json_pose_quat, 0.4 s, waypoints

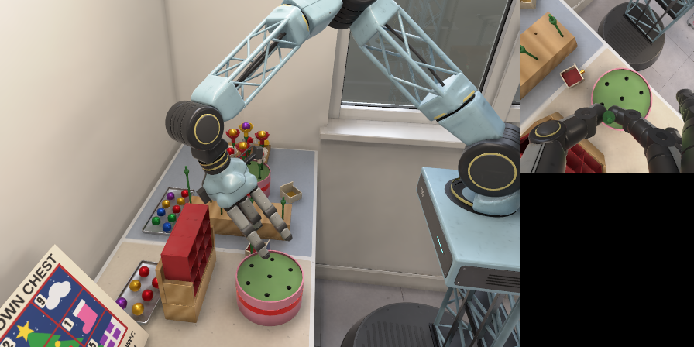R 599 162 224, -33 -19 -93, -67 74 9, 0, tips 0 -13 175, 30 99 175, 0 10 177, -30 95 176. Base. Camera 473 820 786, 13 -83 -54, -99 -16 0
{"arm": {"position": [0.599, 0.162, 0.224], "rotation": [0.191, 0.361, -0.912, 0.026], "gripper": 0.000, "thumb": [0.000, -0.013, 0.175], "index": [0.030, 0.099, 0.175], "middle": [0.000, 0.010, 0.177], "ring": [-0.030, 0.095, 0.176]}, "base": [0.000, 0.000, 0.000]}

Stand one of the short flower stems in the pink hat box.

{"arm": {"position": [0.599, 0.162, 0.176], "rotation": [0.187, 0.361, -0.913, 0.027], "thumb": [0.000, 0.001, 0.169], "middle": [0.000, -0.012, 0.167]}}
